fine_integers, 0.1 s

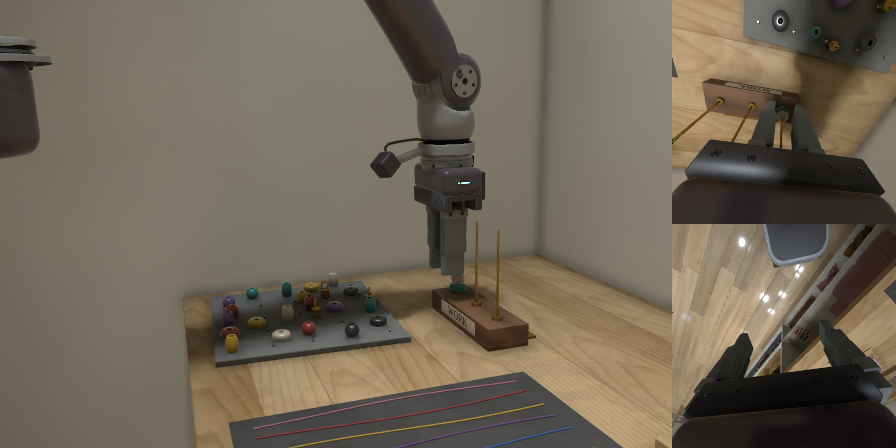R 326 -126 221, 0 0 -100, 0 100 0, 94. L 333 603 70, 0 0 -100, -70 71 0, 25. Base. Camera 590 -124 291, -49 85 -21, 87 49 -4
32628,-12572,22089,2,-31394,28,9400,33336,60260,6990,11858,-29068,45,2486,0,0,0

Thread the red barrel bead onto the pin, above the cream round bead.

32617,-12595,22091,1,-31407,3,9400,31206,58601,8188,11343,-29256,55,2186,3,-2,-1
